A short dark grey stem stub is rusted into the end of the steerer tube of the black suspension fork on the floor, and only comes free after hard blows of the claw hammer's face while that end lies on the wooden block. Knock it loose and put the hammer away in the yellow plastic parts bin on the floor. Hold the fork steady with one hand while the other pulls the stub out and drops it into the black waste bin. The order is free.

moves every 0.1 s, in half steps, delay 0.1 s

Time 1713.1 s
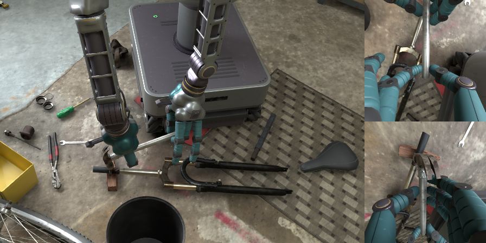C550 R471810473509595529460476589016t500470731i537515734m500514735r463514734e452626496 L513803490476597491463500593016t500525731i537376732m500481734r463376732e542607508

L497498501500500500500
R499494497
hold
hold
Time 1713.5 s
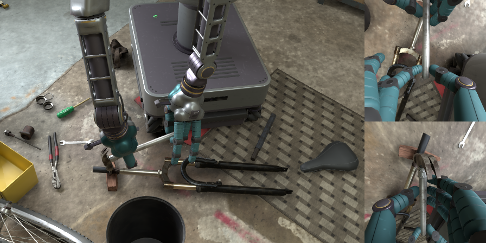C550 R470811473509595530460476588016t500470731i537515735m500514735r463514734e453630498 L512803490476597491463499593016t500525731i537376732m500481734r463376732e542608508

R499494502498500499500
R498496504501502498500
R498498504502502496500
R499498502502502496500
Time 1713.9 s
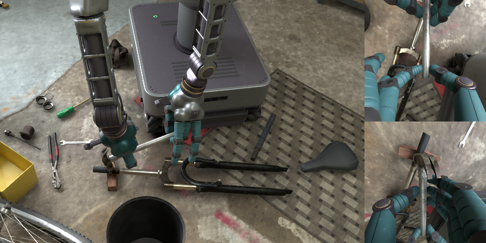C550 R470812473510595530460476589016t500470731i537515735m500514735r463514734e452630498 L512803490476597491463500593016t500525731i537376732m500481734r463376732e542608508

R499498502
R499496502
R500494500500500500500
R498492499
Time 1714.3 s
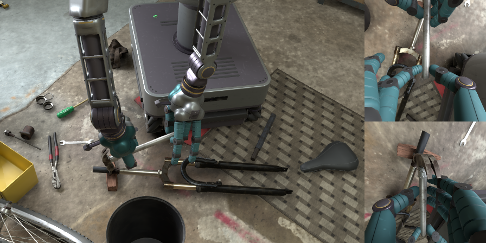C550 R470813474512594531460476589016t500470731i537515735m500514735r463514734e452633500 L512803490476597491463499593016t500525731i537376732m500481734r463376732e542608508

hold
hold
hold
R499496502500500500500t500509497i500495498m500494498r500495498
Rt500501500i500499500m500499500r500499500
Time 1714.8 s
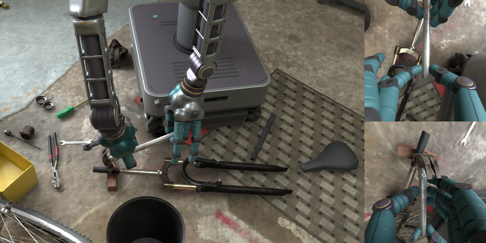C550 R470813473513594531460476589016t500470731i537515735m500514735r463514734e452633501 L512803490476597491463499593016t500525731i537376732m500481734r463376732e542608508

Rt500499500i500501500m500501500r500501500
Rt500498500i500502500m500502500r500502500
Rt500498499i500502499m500502499r500502499
R502496501t500497499i500503499m500503499r500503499
